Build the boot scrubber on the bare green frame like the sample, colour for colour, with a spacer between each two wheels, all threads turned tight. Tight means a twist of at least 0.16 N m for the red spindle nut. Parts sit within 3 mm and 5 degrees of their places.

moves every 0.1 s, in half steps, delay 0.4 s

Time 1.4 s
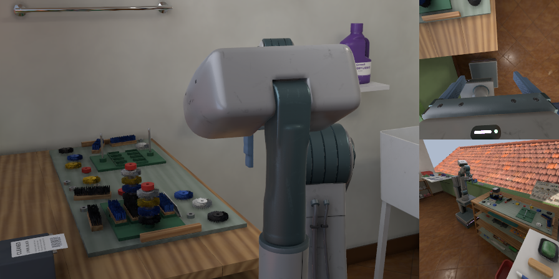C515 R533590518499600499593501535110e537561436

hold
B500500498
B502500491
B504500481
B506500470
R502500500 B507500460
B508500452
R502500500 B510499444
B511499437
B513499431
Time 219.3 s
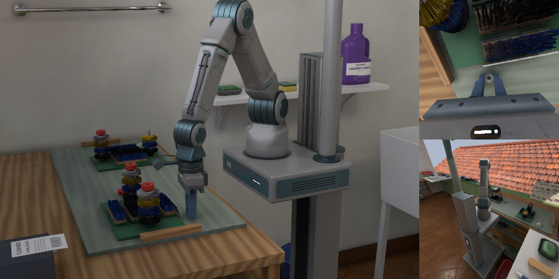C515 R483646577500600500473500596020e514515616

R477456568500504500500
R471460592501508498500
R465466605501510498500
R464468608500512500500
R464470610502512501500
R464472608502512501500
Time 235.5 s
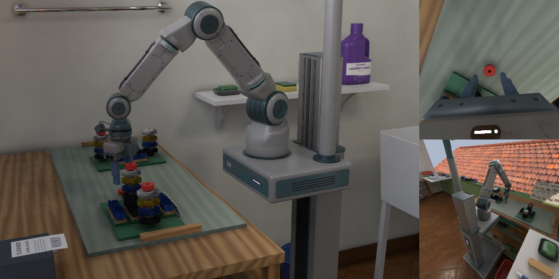C515 R430636621500600500549500587051e494517631

hold
R500500500
R500500500500500500460
R500500500500500500460
R500500500500500500460
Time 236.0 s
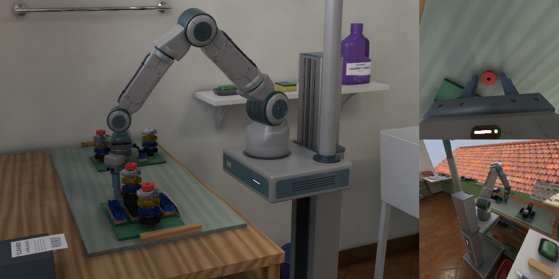C515 R430646622500600500549500587051e488522629

R500500500500500500490
R500500500500500500490
R500500500500500500490
hold
hold
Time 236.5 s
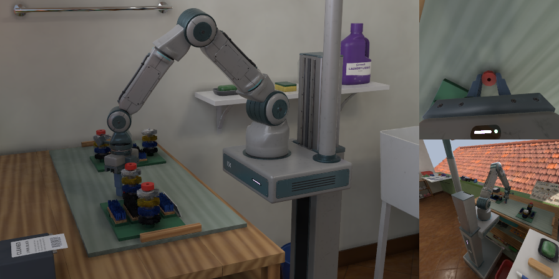C515 R430646622500600500549500587031e488522630

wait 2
R503480513500496500500
R504460532500490500500
R508446562500468500500
R510450586500444500500
R511456596500430500500
R511460596501426498500
R513464591502426499500
R511466588502426499500
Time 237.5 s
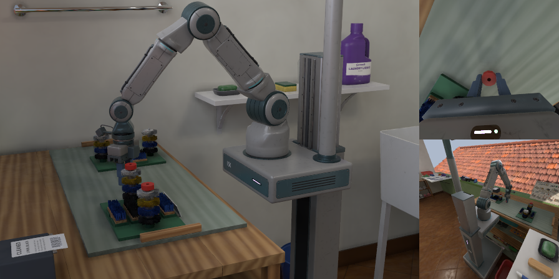C515 R431638630500600500536500593031e491517635

R512468586500426500500
R510468586500426500500
R510470584501426498500
R509470581502424499500
R511472582502424499500
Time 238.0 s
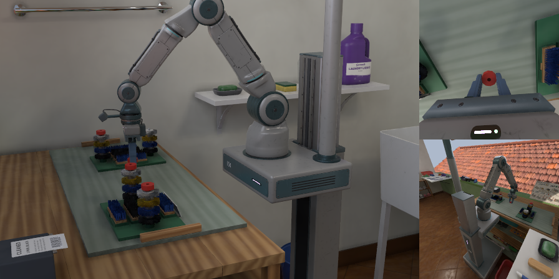C515 R434629653500600500473500596031e496509653

R510472584500426500500
R512472586500426500500
R509470588500426500500
R510470592502426499500
R512470594502426499500
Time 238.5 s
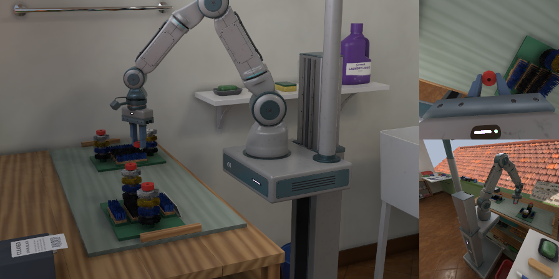C515 R437622674500600500420500561031e501504667

R514472601500426500500
R514476599500430500500
R510490584500452500500
R506504560502474499500
R504510530
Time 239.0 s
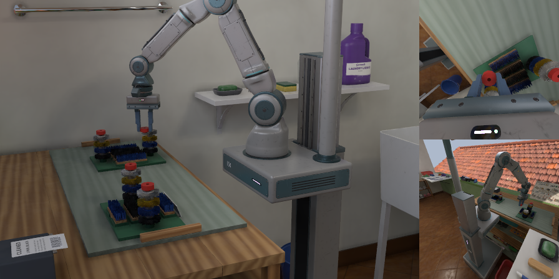C515 R440614696500600500400500501031e507502678

R502508509
R501506498
hold
R500504500
hold
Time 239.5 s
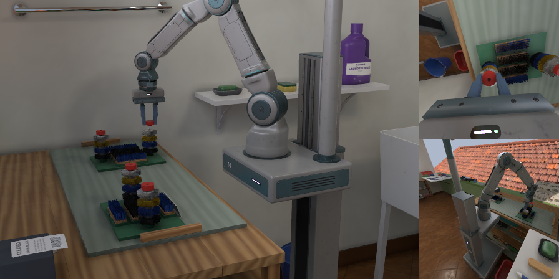C515 R442613712500600501404500472031e508503685

hold
hold
hold
R497500512
R492500523
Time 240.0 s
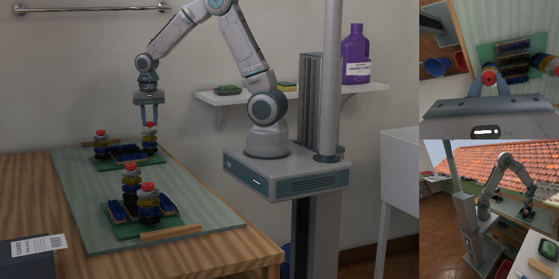C515 R442614712500600501404500472031e507503685

R490502528498500499500
R492506523
R496506514
R498508506
R499508502
R500510500
R500510500
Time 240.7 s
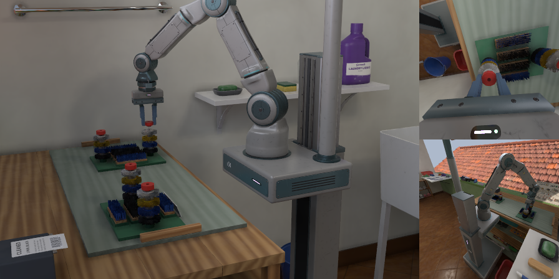C515 R441615716500600500404500472031e506504688

R500510500
R500510500
hold
hold
R498504499499546502500
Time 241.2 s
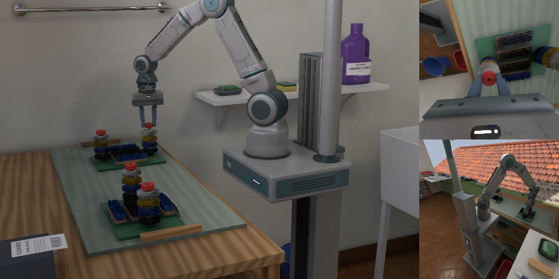C515 R441617717500600500404500472031e504505688

R500504500499592502500
R500504500502620501500
R500502500502622501500
R500502500499622502500
R500502500501622502500
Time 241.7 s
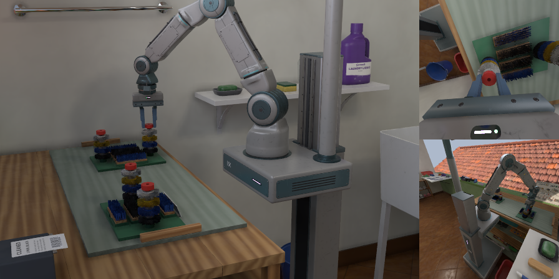C515 R441617717500600500400500490031e504505688

R500502500501624502500
R500502500501624502500e484504469
R500502500501622502500
R500502500501622502500
R499502502502624501500
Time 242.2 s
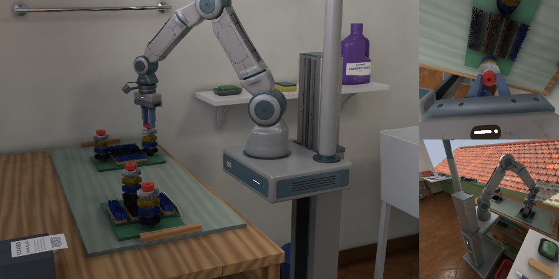C515 R441617717501600500441501581031e501505682

R499502502502624501500
R499502502501622502500
R499502502502622501500
R499500502502624501500
R499500502501624502500
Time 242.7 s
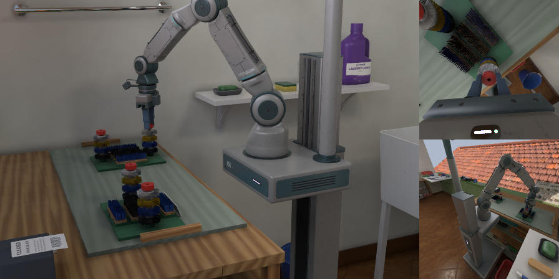C515 R441617717500600499541501591031e498506675

R499500502501622502500
R499500502502622501500
R499500502502622501500
R499498502501622502500
R499498502502620501500
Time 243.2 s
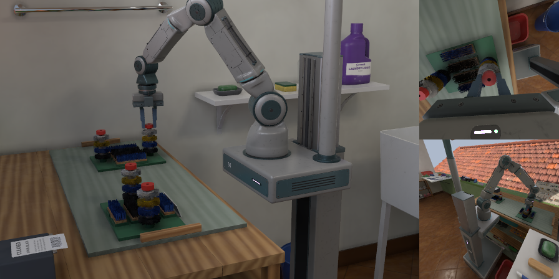C515 R441617716500600499600500510031e494508668

R499496502502620501500
R501494502502622501500
R502492501502614501500e478526452
R502492501504574501500
R502492501502532501500
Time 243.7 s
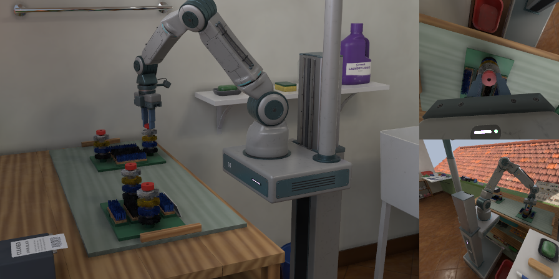C515 R441618717500600499558499419031e489512660

R502492501502506501500
hold
hold
R502492501502498501510
hold
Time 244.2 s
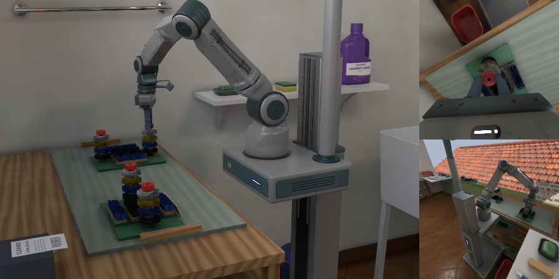C515 R440618717500600499497499400031e484517652

hold
hold
R498502499500476500500
R500502500501432498500
R500500500501394498500
R500502500499380498500
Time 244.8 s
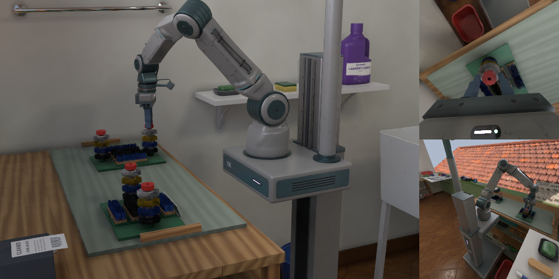C515 R441616717499600500498500400041e485516652

R500500500498380499500
R502500501500380500500
R500500500500378500500
R500502500501378498500
R498502499501380498500
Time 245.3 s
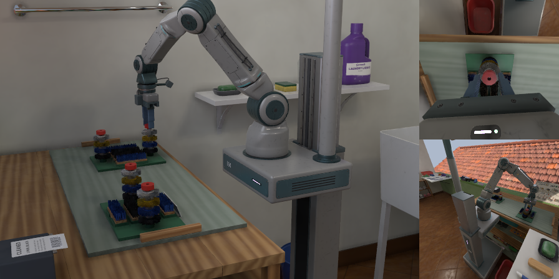C515 R441617717500600500555500417041e489513658

R500500500501380498500
R502500501501380498500
R500500500499378498500
R500502500499378498500
R500502500500380500500
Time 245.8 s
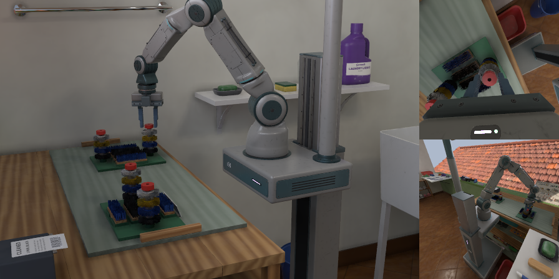C515 R440617717500600500600500506041e494508667

R502500501500380500500
R500500500500380500500
R500500500501378498500
R500502500501380498500
R500500500501380498500
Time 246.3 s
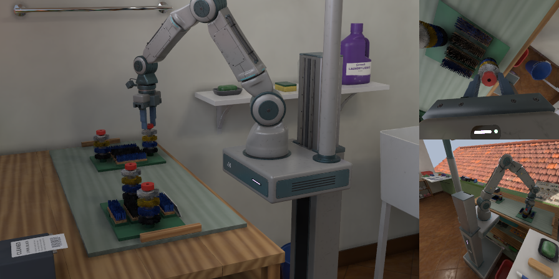C515 R441617717500600500545500589041e498506675

R500500500500380500500
R500500500500378500500
R500502500500378500500
R500502500501378498500e505500518
R500500500501380498500
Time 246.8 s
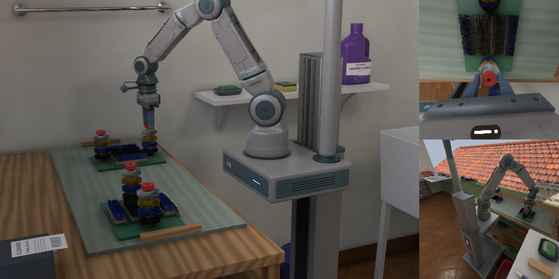C515 R441617717500600500445500584041e501506681

R500500500500380500500
R500500500500380500500
R500500500500404500500
R498500499500448500500
R500500500
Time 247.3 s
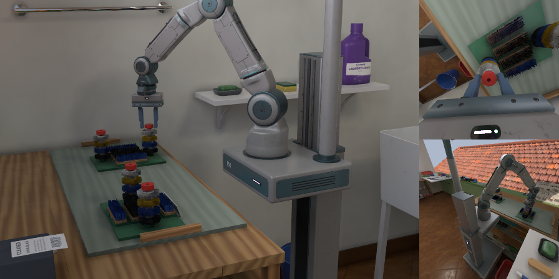C515 R441618717500600500400500494041e503505687

hold
hold
R500500500500500500460
hold
hold
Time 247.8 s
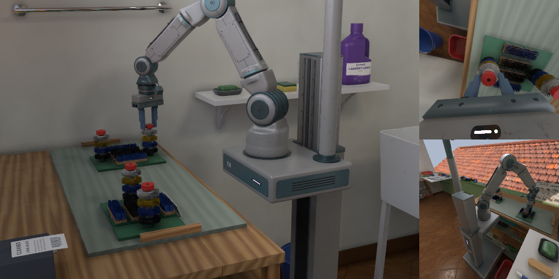C515 R441618717500600500424500435041e505505691

hold
R500500500500526500500
R500500500500570500500
R500500500500606500500
R500500500500620500500
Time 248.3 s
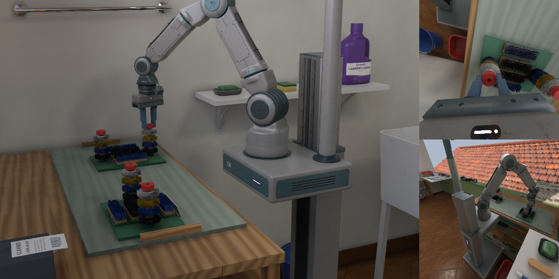C515 R441618717500600500424500435031e505505690

R500500500500620500500
R500500500499620502500
R498500499499622502500
R498500499499622502500
R498500499500620500500
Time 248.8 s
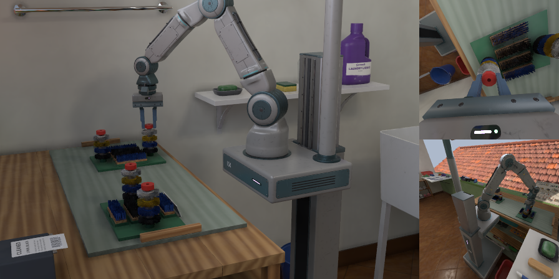C515 R441618717500600500400500501031e503505687

R498500499500620500500
R498500499499622502500
R498500501499622502500
R498500501501622502500
R498500501502620501500
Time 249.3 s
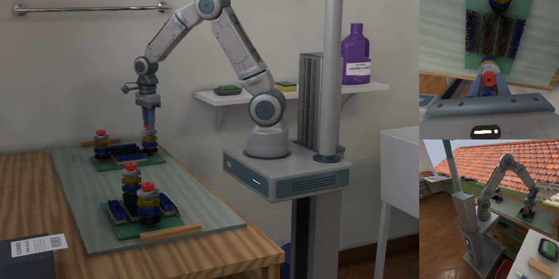C515 R441618717500600500450501587031e501506681

R498500501499620502500
R499500502499622502500
R499498502502622501500
R499498502501622502500e481510464
R499498502501620502500
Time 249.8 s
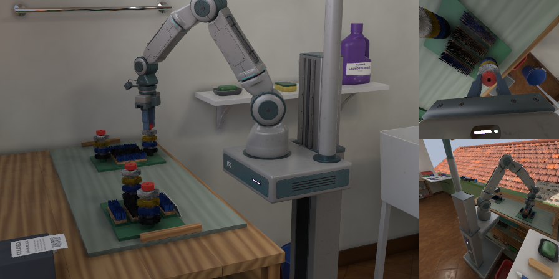C515 R441618717500600500550500586031e497507675

R499498502501620502500
R499498502501622502500
R499498502501622502500
R499498502501622502500
R501498502502620501500
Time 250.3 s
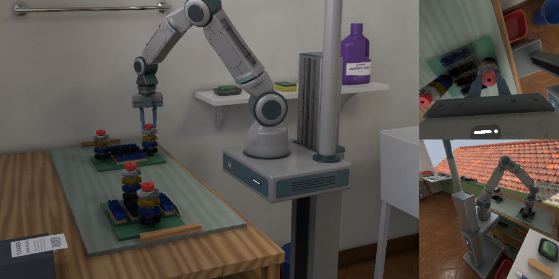C515 R441618716500600499600500500031e493509667

R501498502502620501500
R502498501504622501500
R502498501504596501500
R502498501502552501500
hold
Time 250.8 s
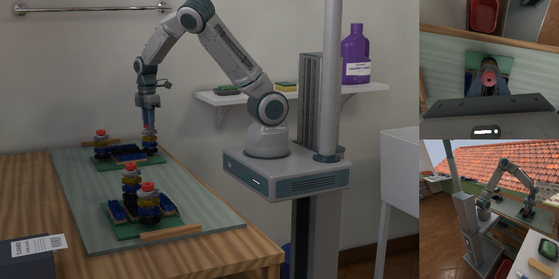C515 R441618717500600499550499413031e488513659

hold
hold
R502498501502500501510
hold
hold
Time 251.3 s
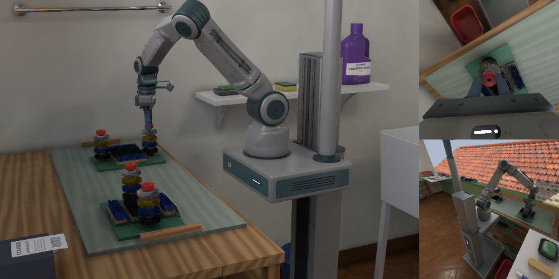C515 R441618717500600499497499400031e484517652

hold
R500500500501474498500
R500500500501432498500
R500500500500398500500
R499500502498386499500
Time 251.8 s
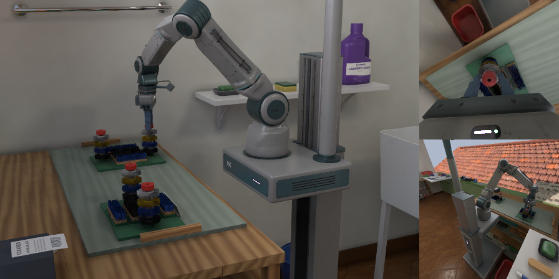C515 R441618717499600500497500400041e484517652

R500500500499384498500
R498500499501384498500
R500500500500384500500
R502498501500384500500
R500500500501384498500
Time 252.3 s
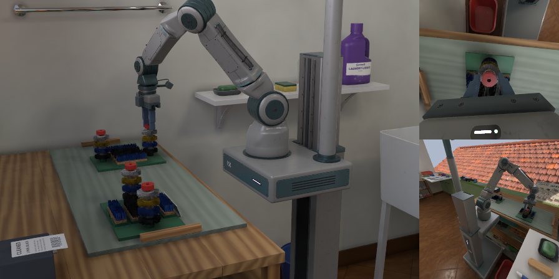C515 R441618717500600500561500421041e488513658

R500500500501384498500
R500500500499384498500
R500500500498384499500e514494525
R500500500500384500500
R501500498500384500500
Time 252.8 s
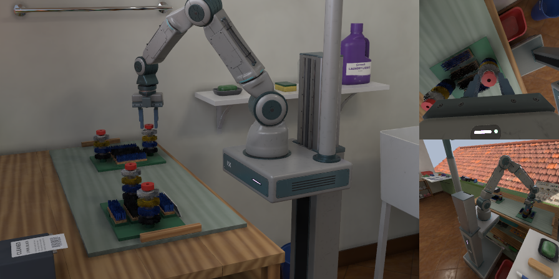C515 R441618717500600500600500510041e493509667

R500500500501384498500
R499500502501382498500
R498500499501382498500
R500500500500384500500
R500500500500384500500
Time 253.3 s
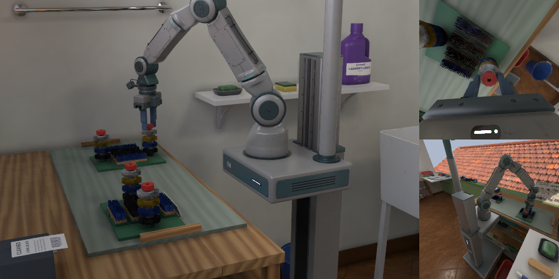C515 R441618717500600500545500589041e497507674

R502500501500384500500
R500500500501384498500
R500500500501384498500
R498500499500384500500
R500500500500384500500
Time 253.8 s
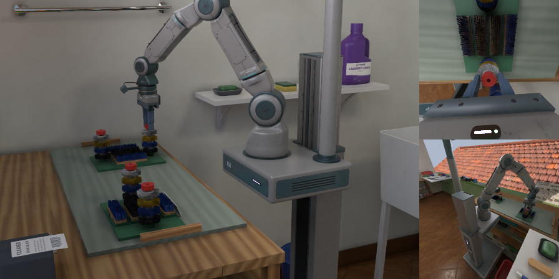C515 R441618717500600500448500585041e500506680

R502500501500384500500
R500500500501384498500
R500500500500408500500
R500500500500450500500
hold
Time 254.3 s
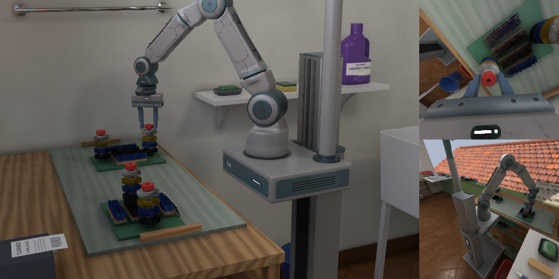C515 R441618717500600500401500512041e503506686

hold
hold
R500498500500500500460
hold
hold
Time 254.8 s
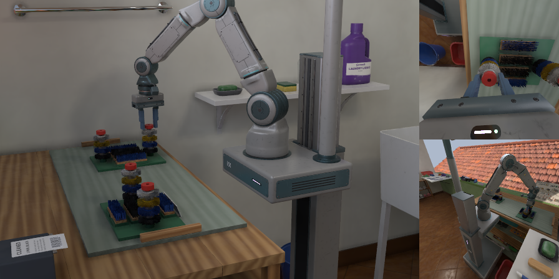C515 R441618717500600500413500451041e505506690

hold
R500500500500524500500
R500500500500568500500
R500500500500602500500
R500500500500616500500
R500500500499616502500
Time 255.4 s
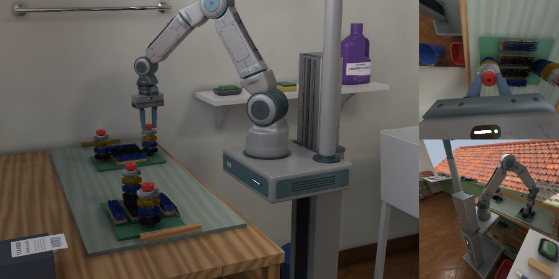C515 R441618717500600500413500451033e505506690

R498500499499618502500
R498498499499618502500
R498498499499618502500
R498498499501616502500
R498498499501616502500
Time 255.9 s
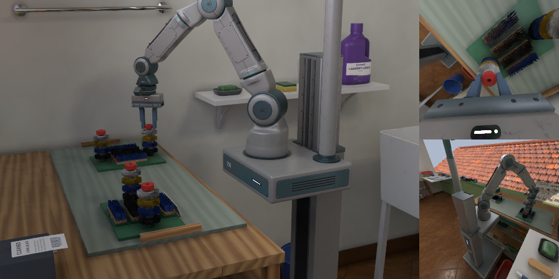C515 R441618717500600500404500528033e502506685

R498498499501616502500
R498498501501618502500
R498498501501618502500e484504469
R498498501500618500500
R498498501500616500500
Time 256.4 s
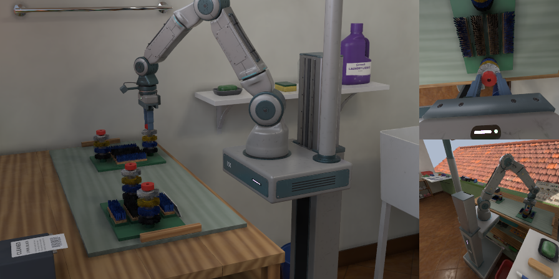C515 R441618717500600500463500593033e500506680

R499498502501616502500
R499498502501618502500
R499498502501618502500
R499498502502618501500
R499498502501618502500
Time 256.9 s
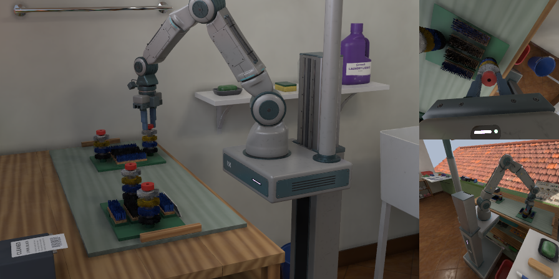C515 R441618717500600499567500574033e496507673

R499498502501618502500
R499498502501616502500
R499498502501616502500
R501498502501616502500
R502498501501618502500
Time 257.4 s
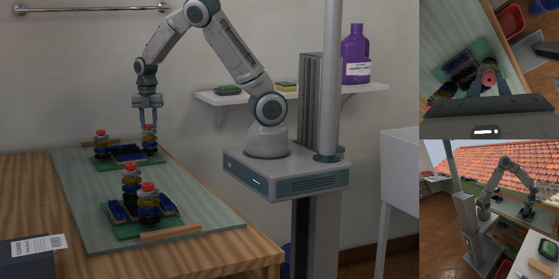C515 R441618717500600500600500492033e492510665

R502498501502618501500
R502496501502594501500e478526461
R502496501502550501500
hold
hold
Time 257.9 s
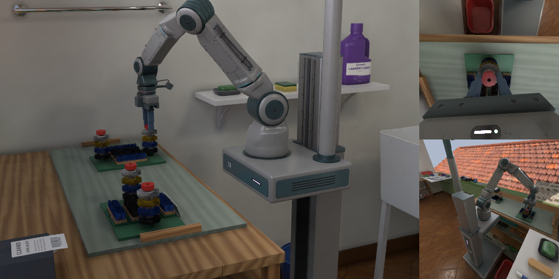C515 R441619717500600499537499407033e487514657

R502496501502500501510
R502496501502500501508
hold
hold
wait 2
R501498498500490500500
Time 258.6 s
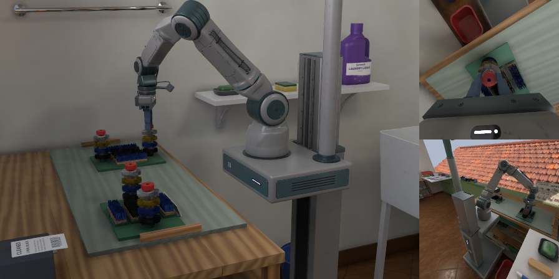C515 R441619717500600499495499400033e484518652

R500502500501452498500
R499502502501410498500
R500500500501386498500
R500500500500380500500
R500500500498380499500
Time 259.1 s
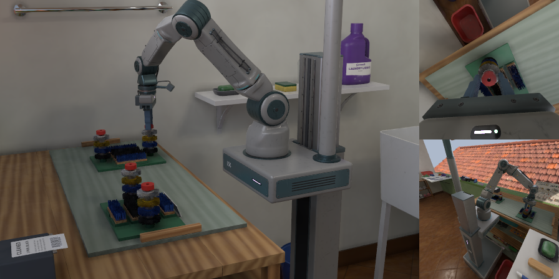C515 R441618717499600500497500400041e484517652

R500500500499380498500
R500498500501378498500
R500500500500378500500
R502500501500380500500
R499500502500380500500
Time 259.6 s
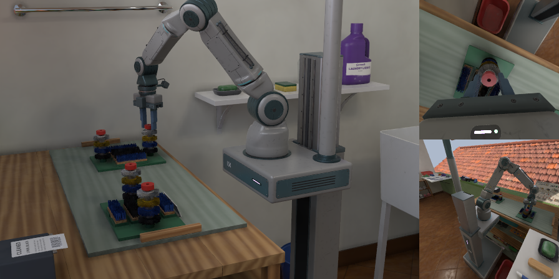C515 R441618717500600499583500444041e489512661

R498500499501378498500
R500500500501378498500
R500500500501380498500
R500500500501380498500
R500500500500380500500
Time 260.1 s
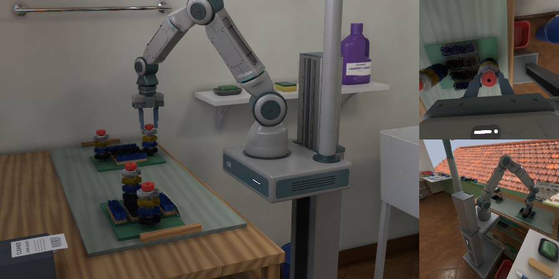C515 R441618717500600500590500544041e495508670

R500500500498380499500
R502500501499380498500
R500500500501378498500
R501500498500378500500
R500500500500380500500
